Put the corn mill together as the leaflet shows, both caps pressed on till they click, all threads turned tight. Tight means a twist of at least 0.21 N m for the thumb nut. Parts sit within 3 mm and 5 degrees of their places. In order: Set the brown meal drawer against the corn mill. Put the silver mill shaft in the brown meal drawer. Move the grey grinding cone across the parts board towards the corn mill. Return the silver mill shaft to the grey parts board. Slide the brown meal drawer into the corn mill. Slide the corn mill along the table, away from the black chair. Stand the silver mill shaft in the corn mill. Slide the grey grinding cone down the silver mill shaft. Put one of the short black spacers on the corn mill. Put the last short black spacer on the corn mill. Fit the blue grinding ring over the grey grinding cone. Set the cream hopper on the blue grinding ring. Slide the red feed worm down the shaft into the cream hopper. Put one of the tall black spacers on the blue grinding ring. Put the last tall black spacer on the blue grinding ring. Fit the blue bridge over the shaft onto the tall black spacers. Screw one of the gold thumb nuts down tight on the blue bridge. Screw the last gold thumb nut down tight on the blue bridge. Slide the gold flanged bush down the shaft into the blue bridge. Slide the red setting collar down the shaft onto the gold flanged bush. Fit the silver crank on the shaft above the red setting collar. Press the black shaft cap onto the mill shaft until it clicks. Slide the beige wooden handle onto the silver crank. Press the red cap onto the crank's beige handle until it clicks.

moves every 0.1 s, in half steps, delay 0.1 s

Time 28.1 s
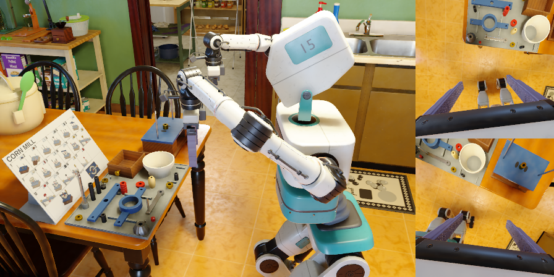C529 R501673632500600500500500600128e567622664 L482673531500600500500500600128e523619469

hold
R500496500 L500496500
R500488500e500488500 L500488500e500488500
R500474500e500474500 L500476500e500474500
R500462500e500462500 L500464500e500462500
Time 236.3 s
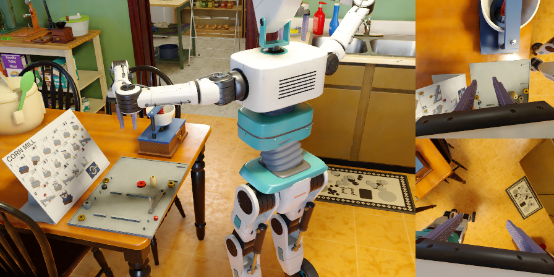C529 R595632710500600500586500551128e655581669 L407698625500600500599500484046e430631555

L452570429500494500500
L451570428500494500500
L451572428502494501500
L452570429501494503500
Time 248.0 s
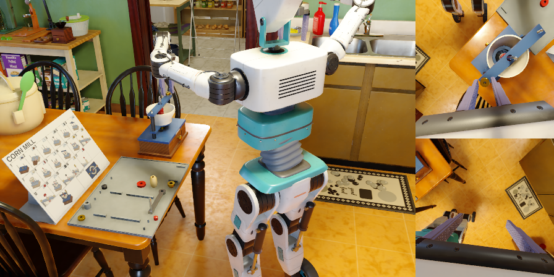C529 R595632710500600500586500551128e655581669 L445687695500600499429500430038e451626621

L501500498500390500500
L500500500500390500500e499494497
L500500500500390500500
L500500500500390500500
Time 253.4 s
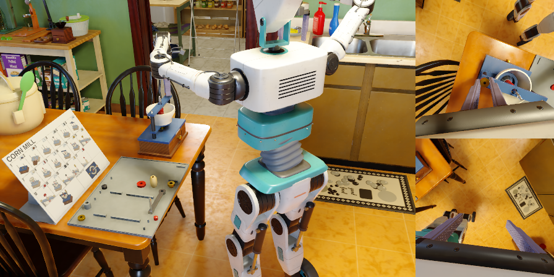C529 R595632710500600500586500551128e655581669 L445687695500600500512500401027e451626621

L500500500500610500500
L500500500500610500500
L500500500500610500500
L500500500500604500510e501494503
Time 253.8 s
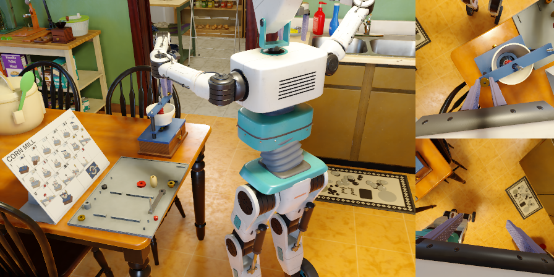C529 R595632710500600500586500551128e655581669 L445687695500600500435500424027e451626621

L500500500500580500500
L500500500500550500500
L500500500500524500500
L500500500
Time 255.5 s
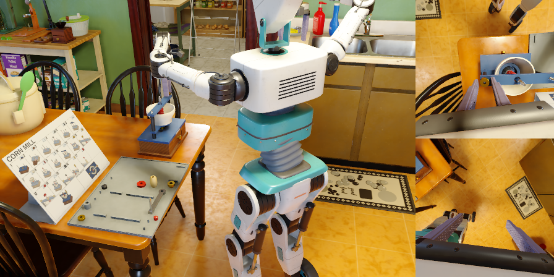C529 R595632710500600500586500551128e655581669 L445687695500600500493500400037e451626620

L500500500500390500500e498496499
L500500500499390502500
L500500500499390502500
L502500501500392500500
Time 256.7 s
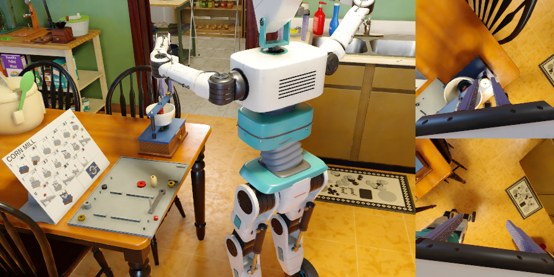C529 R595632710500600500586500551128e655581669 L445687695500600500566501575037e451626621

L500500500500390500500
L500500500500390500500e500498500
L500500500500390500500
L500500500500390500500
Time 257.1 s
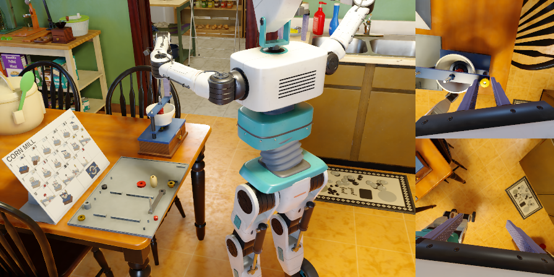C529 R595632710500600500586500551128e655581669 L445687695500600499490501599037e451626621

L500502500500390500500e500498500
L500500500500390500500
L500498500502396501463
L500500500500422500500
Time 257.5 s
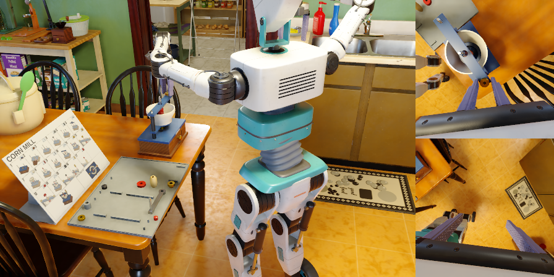C529 R595632710500600500586500551128e655581669 L445687695500600499420501560037e451626621

L500500500500452500500
L500500500500476500500
hold
hold
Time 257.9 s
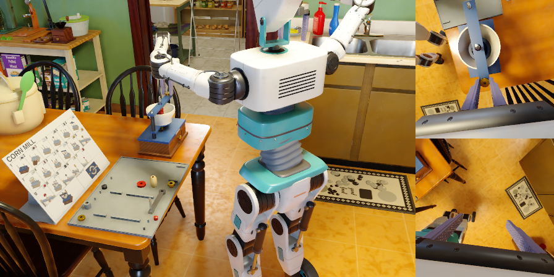C529 R595632710500600500586500551128e655581669 L445687695500600500405501531027e451626621

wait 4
L498500499
hold
hold
L498500499500524500500
L498500499500550500500e500492496
L498500499500576500500
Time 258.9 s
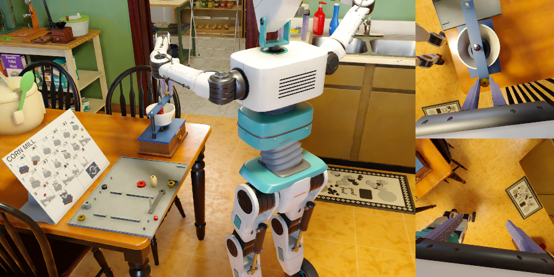C529 R595632710500600500586500551128e655581669 L445687695501600500408501538027e451626621

L498500499500598500500
L498500499500608500500
L498500499500610500500
L498500499500610500500e500496500
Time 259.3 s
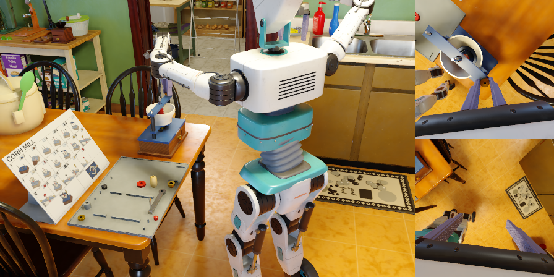C529 R595632710500600500586500551128e655581669 L445687695500600500452501588027e451626621

L498500499500610500500
L498500499500610500500
L498500499500610500500
L498500499500610500500e499496497
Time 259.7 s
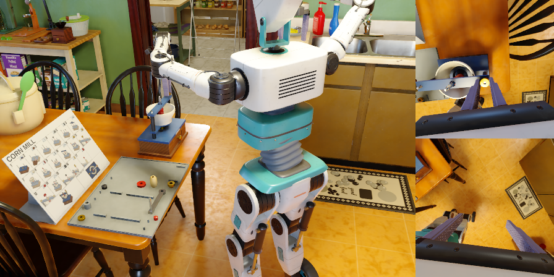C529 R595632710500600500586500551128e655581669 L445687695500600499532501595027e451626621

L498500499500610500500
L498500499500610500500
L498500499500610500500
L498500499501610498500
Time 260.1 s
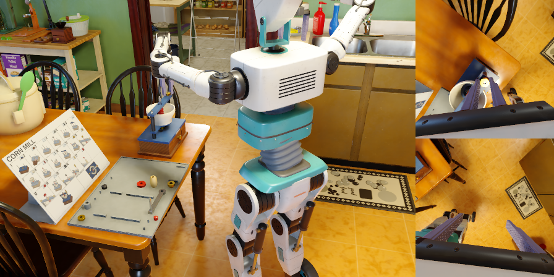C529 R595632710500600500586500551128e656581669 L445687695500600499592500540027e451626621

L498500499501610498500e498496495
L498500499500610500500
L498500499500610500500
L498500499500610500500
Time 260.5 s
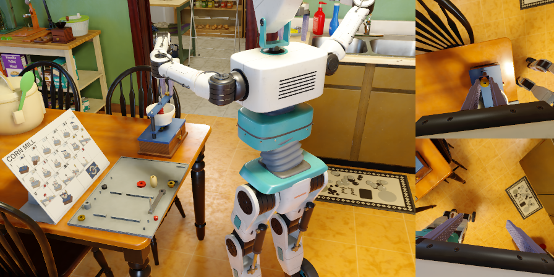C529 R595633710500600500586500551128e655581669 L445687695500600500591500460027e451626621

L498500499500610500500e500496500
L498500499500608500500
L498500499500610500500
L498500499500610500500
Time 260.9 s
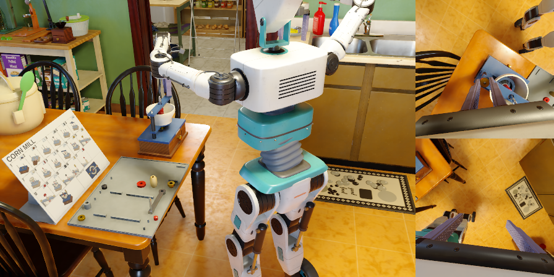C529 R595632710500600500586500551128e655581669 L445687695500600500542500409027e451626621

L498500499500610500500e500494500
L498500499500610500500
L498500499500610500500
L498500499500610500500
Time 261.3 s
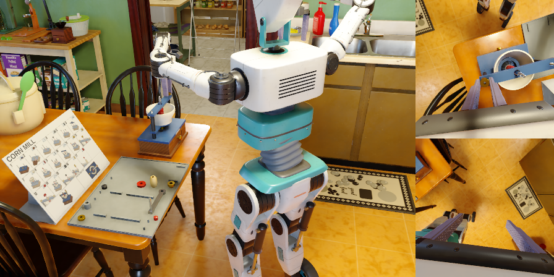C529 R595632710500600500586500551128e655581669 L445687695500600500452500412027e451625621

L498500499500604500510
L498500499500578500500
L498500499500550500500
L498500499500524500500
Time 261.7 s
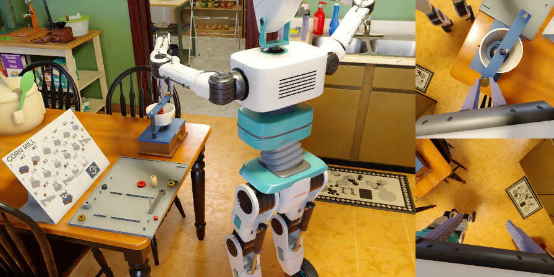C529 R595632710500600500586500551128e655581669 L445687695500600500406500466027e451626621

hold
hold
hold
hold
L500500500500478500500e500492500
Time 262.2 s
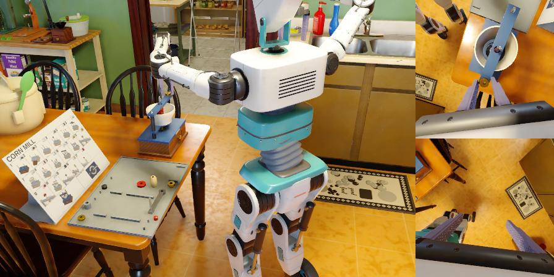C529 R595632710500600500586500551128e655581669 L445687695500600500403500477037e451626621

L500500500500450500500
L500500500500422500500
L501502498500402500500
L502500501500392500500
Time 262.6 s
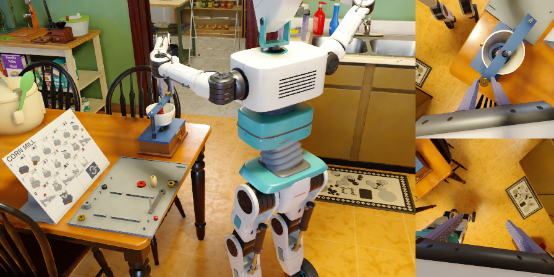C529 R595632710500600500586500551128e655581669 L445687695500600500416500445037e451626621

L500500500500390500500e501496503
L500500500500390500500
L500498500500390500500
L500498500500390500500
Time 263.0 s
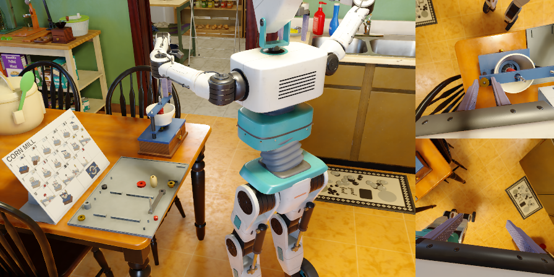C529 R595633710500600500586500551128e655581669 L445687695500600500483500401037e451626620

L500502500500390500500e499496497
L500502500500390500500
L500498500500390500500
L500498500498390499500
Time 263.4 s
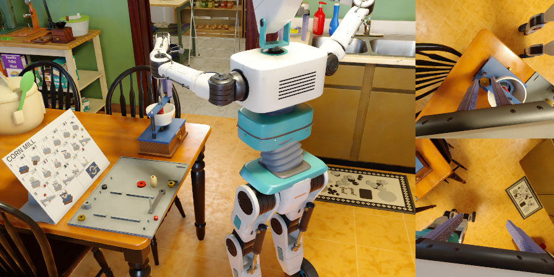C529 R595632710500600500586500551128e655581669 L445687695500600500561500421037e450626620

L500500500498390499500
L500502500500390500500e499496502
L501500498500392500500
L501500498500392500500
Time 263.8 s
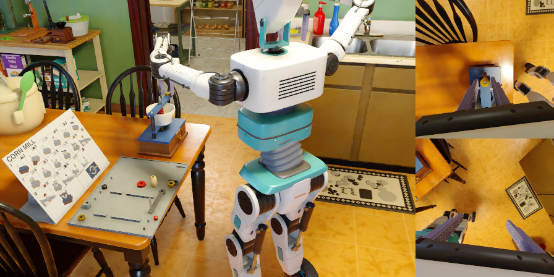C529 R595632710500600500586500551128e655581669 L445687695500600500600500492037e451626621

L500502500500390500500
L500500500500390500500e499496502
L500500500500390500500
L500500500500390500500
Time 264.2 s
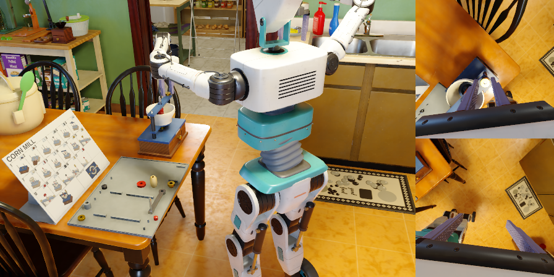C529 R595632710500600500586500551128e655581669 L445687695500600500574500567037e450626620

L500502500498390499500
L500498500500390500500e501496503
L500500500500390500500
L500498500500390500500
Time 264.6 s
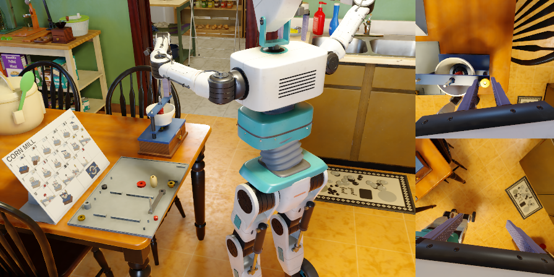C529 R595633710500600500586500551128e655581669 L445687695500600499500501600037e451626621

L500500500500390500500
L500500500500390500500e498496495
L500500500500396500463
L500500500500422500500
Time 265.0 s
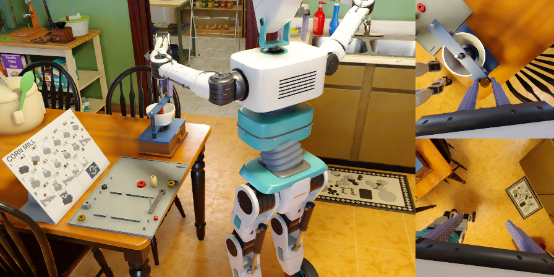C529 R595632710500600500586500551128e655581669 L445687695500600499426501568037e451626621

L500502500500450500500
L500500500499476502500
hold
hold
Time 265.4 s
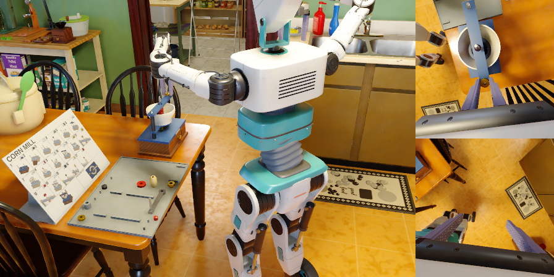C529 R595632710500600500586500551128e655581669 L445687695500600499405501532027e451626621

hold
L500500500502500501500
hold
hold
L500500500500524500500
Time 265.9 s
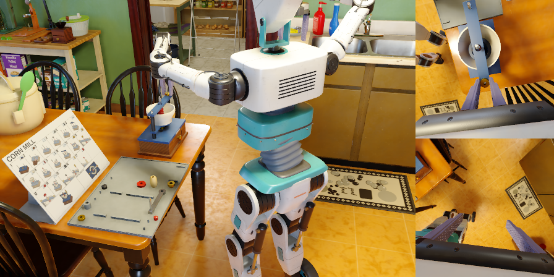C529 R595632710500600500586500551128e655581669 L445687695500600500405500532026e451626620

L500500500500550500500
L500500500500578500500
L500500500500598500500e501494503
L500500500500608500500
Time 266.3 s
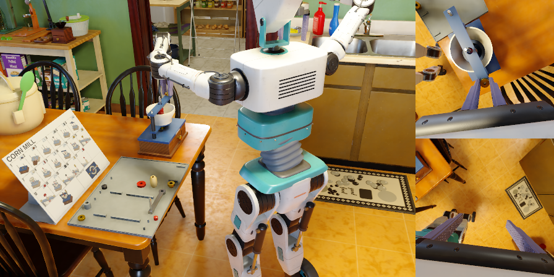C529 R595632710500600500586500551128e655581669 L445687695500600500422500562026e451626621

L500500500500610500500
L500500500500610500500
L501500498500610500500
L501500498500610500500e498496499
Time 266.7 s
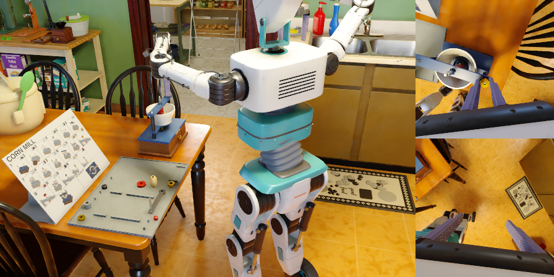C529 R595632710500600500586500551128e655581669 L445687695500600500492500600026e451626621

L501500498500610500500
L501500498500610500500
L501500498498610499500
L499500497498610499500e502496501
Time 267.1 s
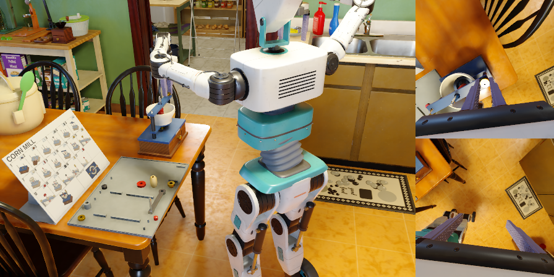C529 R595632710500600500586500551128e655581669 L445687695500600500568500574026e451626621

L499500497500610500500
L500500496500610500500
L499500497498610499500
L499500497498608499500e503494499
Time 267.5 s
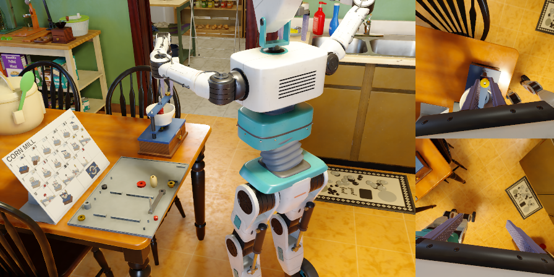C529 R595632711500600500586500551128e655581669 L445687695500600500600500500026e451626620

L497500497500608500500
L497500497500610500500
L497500497500610500500
L497500497500610500500
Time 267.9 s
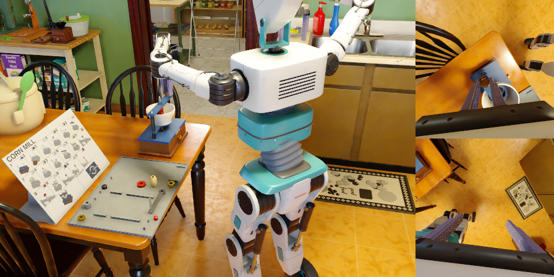C529 R595632711500600500586500551128e655581669 L445687695500600500568500426026e451626621

L496500498500610500500e500496500
L496500498500610500500
L496500498500610500500
L496500498500608500500
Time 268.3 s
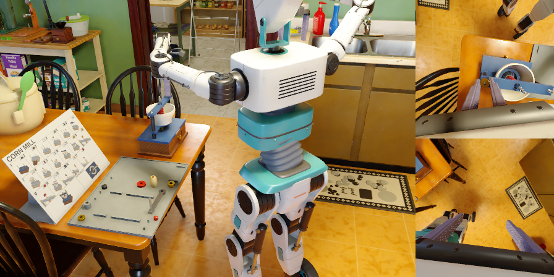C529 R595632710500600500586500551128e655581669 L446687695501600500491500400026e451626621

L496500498500608500500e500494500
L496500498500610500500
L496500500500606500511
L497500501500580500500
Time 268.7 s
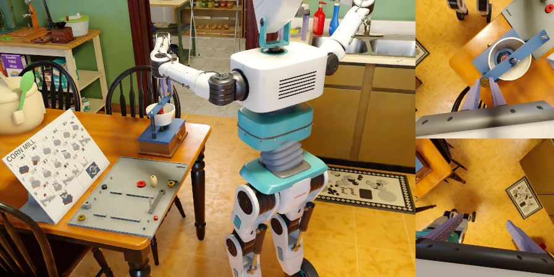C529 R595632710500600500586500551128e655581669 L445687695500600499421500439026e451626621

L497500501502548501500
L497500501502522501500
hold
hold
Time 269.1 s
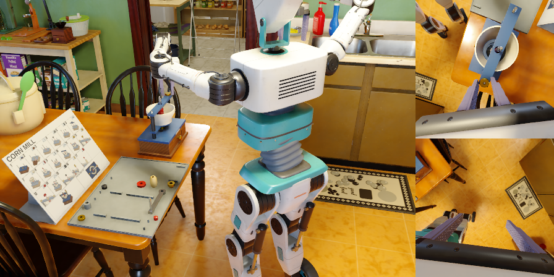C529 R595632710500600500586500551128e655581669 L445687695500600500403500476037e450626620

hold
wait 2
L500500500498478499500
L500500500498452499500
L502500501500422500500e500496500
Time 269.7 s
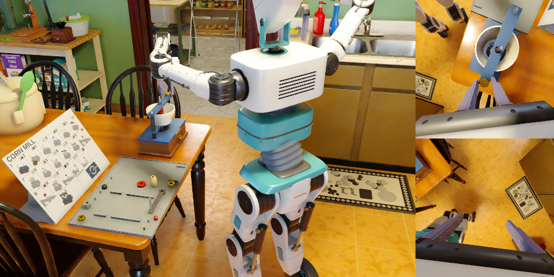C529 R595632710500600500586500551128e655581669 L445687695500600499405500470037e451626621

L500500500502402501500
L500498500500392500500
L501500498500390500500
L500500500500390500500e499496502
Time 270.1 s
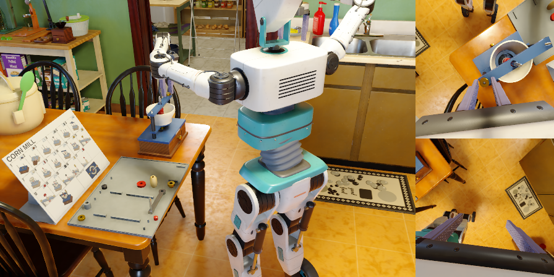C529 R595632710500600500586500551128e655581669 L445687695500600500445500417037e451626621

L498500499500390500500
L500498500500390500500
L500502500500390500500
L502500501500390500500e501494503
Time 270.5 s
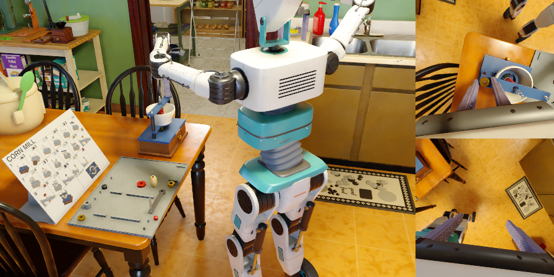C529 R595632710500600500586500551128e656581669 L445687695500600500524500403037e450626620

L500500500498390499500
L500498500498390499500
L500500500500390500500
L500502500500390500500
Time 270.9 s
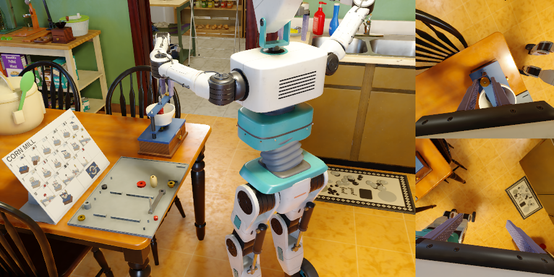C529 R595632710500600500586500551128e655581669 L445687695500600500582499443037e451626621

L501500498500390500500e498494499
L500500500500392500500
L500500500500392500500
L500500500498390499500
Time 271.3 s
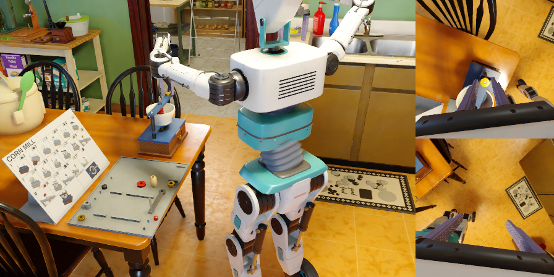C529 R595632710500600500586500551128e655581669 L445687695500600500595500532037e450626620

L500500500498390499500
L500500500500390500500e499494497
L500500500500390500500
L498498499500390500500
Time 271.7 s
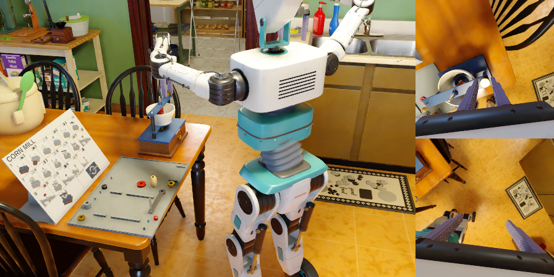C529 R595632710500600500586500551128e655581669 L445687695500600500541500591037e451626621

L500500500500390500500
L500500500500390500500
L500500500500390500500
L500502500500390500500e499496502
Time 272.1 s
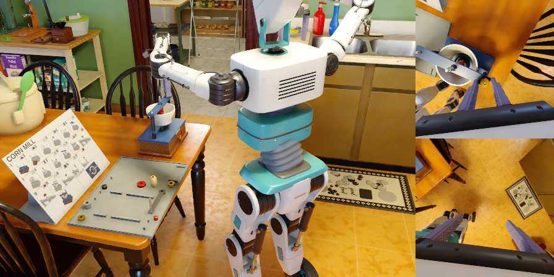C529 R595632710500600500586500551128e655581669 L445687695500600500460500592037e451626621

L500502500500396500463
L500500500500422500500
L501500498499450502500
L500500500499476502500
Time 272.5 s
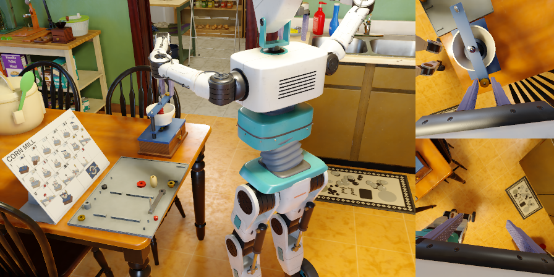C529 R595632710500600500586500551128e655581669 L445687695501600500409501542037e451626621

hold
hold
hold
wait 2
L499500502500522500500
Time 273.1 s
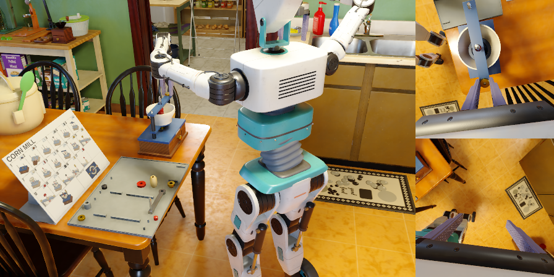C529 R595632710500600500586500551128e655581669 L445687695500600499405500532027e451626621

L499500502501548498500
L499500502501576498500
L500500500500598500500e499492497
L500500500500606500500
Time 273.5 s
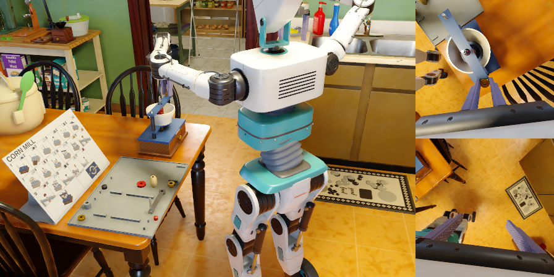C529 R595632710500600500586500551128e655581669 L445687695500600500427500568027e451627621

L500500500500608500500
L500500500500608500500
L500500500500608500500
L501500498500608500500e498494499
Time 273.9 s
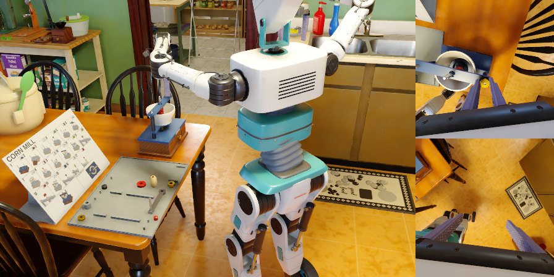C529 R595632710500600500586500551128e655581669 L445687695500600500499500600027e451626621

L501500498500606500500
L501500498498606499500
L501498498498608499500
L502498496498608499500
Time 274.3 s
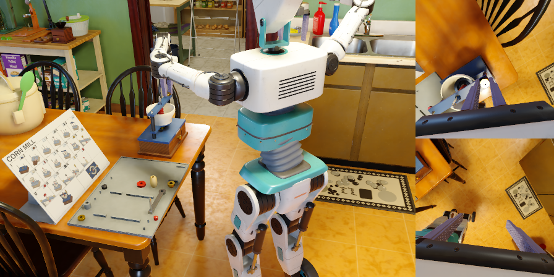C529 R595632710500600500586500551128e655581669 L445688695500600500571500570027e451626621

L500498496500608500500
L500498496500608500500e496494498
L500498496498606499500
L500498496498606499500
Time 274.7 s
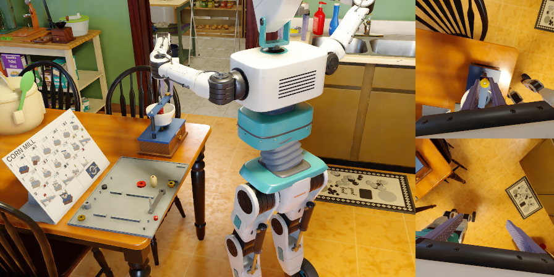C529 R595632711500600500586500551128e655581669 L445688696500600500600500496026e450626620

L498498495498608499500
L497498497498608499500
L497498497500606500500e500492500
L497498497499606502500
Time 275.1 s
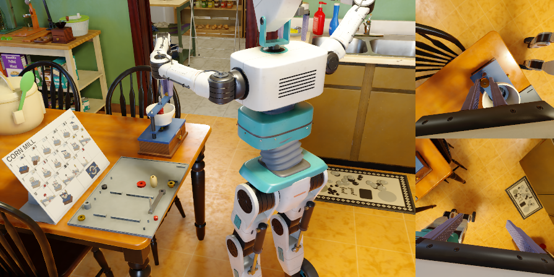C529 R595632710500600500586500551128e656580669 L446688695501600500566500425026e451627621

L495498496499608502500
L495498498500608500500
L496498498500602500500
L496498498502580501500
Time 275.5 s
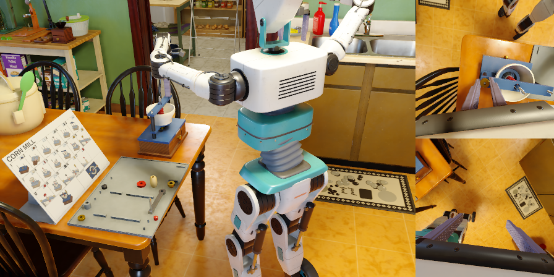C529 R595632710500600500586500551128e655581669 L445688695501600500494500400027e451626621

L501498498502552501500
L501498498500524500500
hold
hold
